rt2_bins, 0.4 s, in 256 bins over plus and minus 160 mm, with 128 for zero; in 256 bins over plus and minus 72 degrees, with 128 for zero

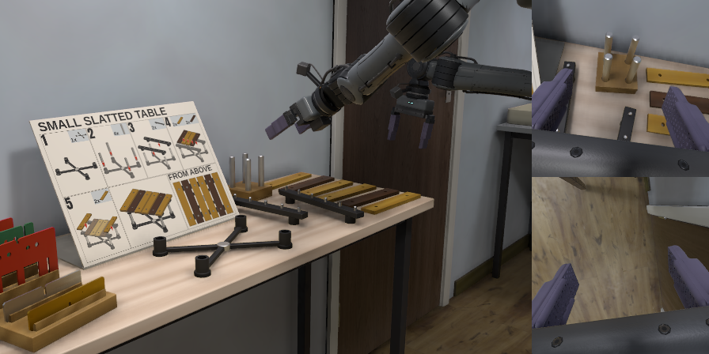R 395 -223 111, 14 8 -99, 96 -25 11, 94. L 550 214 192, 81 -19 -55, -22 -97 0, 94. Base. Camera -108 1428 415, 49 -84 -24, -86 -51 0

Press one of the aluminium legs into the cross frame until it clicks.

0 128 128 128 128 128 128 0 142 127 120 128 128 130 109 128 128 128
